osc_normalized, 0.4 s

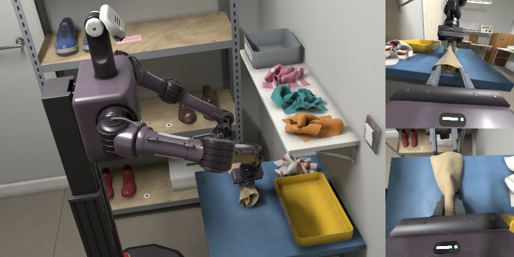R 486 -16 19, -4 50 -86, 100 8 0, 21. L 472 120 15, 8 -100 0, -100 -8 1, 43. Base. Camera 240 -1318 1207, 4 82 -57, 99 -12 -9

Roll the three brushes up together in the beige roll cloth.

[0.000, -0.006, 0.025, 0.000, 0.000, 0.000, 0.65, 0.000, 0.000, 0.000, 0.000, 0.000, 0.000, 0.22, 0.000, 0.000, 0.000]
